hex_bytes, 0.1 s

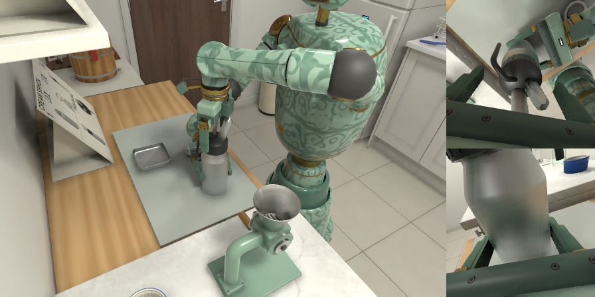R -7 620 641, 30 18 -94, -95 0 -31, 78. L -10 479 646, 0 100 -1, 40 1 92, 110. Base. Camera 694, 2 63 78, 100 -3 0

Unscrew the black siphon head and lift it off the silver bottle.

8008008008008008006147FB8037988038058AD000800800800
